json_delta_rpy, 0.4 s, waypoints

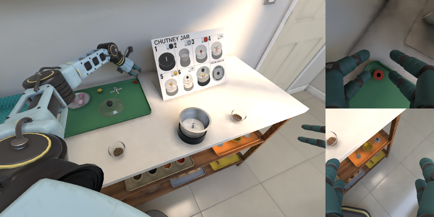R 539 -250 191, 63 11 -77, 17 -99 0, 112, tips 19 -66 131, 19 66 131, -19 66 131, -19 -66 131. L 629 553 72, 59 -5 -80, -8 -100 1, 28, tips 19 22 131, 19 -22 131, -19 -22 131, -19 22 131. Base. Head 32 48. Camera 120 43 546, 56 36 -74, 54 -84 0

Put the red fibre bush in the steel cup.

{"right": {"position": {"x": -0.2, "y": 0.0, "z": 0.1}, "rotation": {"roll": 0.1, "pitch": 0.0, "yaw": 0.0}, "thumb": {"thumb_x": 0.0, "thumb_y": 0.1, "thumb_z": 0.0}, "index": {"index_x": 0.0, "index_y": -0.1, "index_z": 0.0}, "middle": {"middle_x": 0.0, "middle_y": -0.1, "middle_z": 0.0}, "ring": {"ring_x": 0.0, "ring_y": 0.2, "ring_z": 0.1}}, "left": {"position": {"x": -1.1, "y": 0.5, "z": -47.0}, "rotation": {"roll": 0.6, "pitch": 0.3, "yaw": 0.1}, "thumb": {"thumb_x": 0.0, "thumb_y": 0.4, "thumb_z": -0.2}, "index": {"index_x": 0.0, "index_y": 0.0, "index_z": -0.1}, "middle": {"middle_x": 0.0, "middle_y": 0.1, "middle_z": 0.1}, "ring": {"ring_x": 0.0, "ring_y": 1.0, "ring_z": -0.1}}, "base": {"forward": 0.0, "left": 0.1, "turn_left": 0.0}, "head": {"pan": -0.1, "tilt": -0.1}}
